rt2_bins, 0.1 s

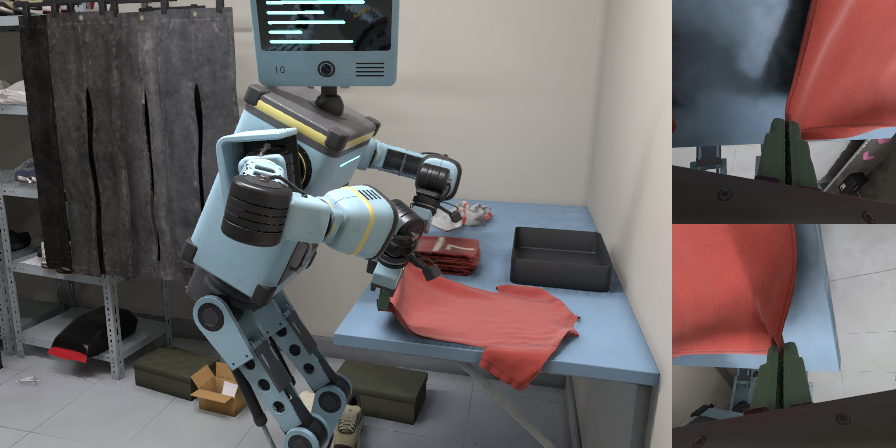R 308 -247 889, -21 37 -91, -7 -93 -36, 3. L 303 62 894, -20 -38 -90, 9 -92 37, 2. Base. Camera 567 -1427 1361, -29 93 -25, 96 29 0

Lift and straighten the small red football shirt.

0 123 127 124 127 129 128 255 123 128 124 128 128 128 255 128 128 128
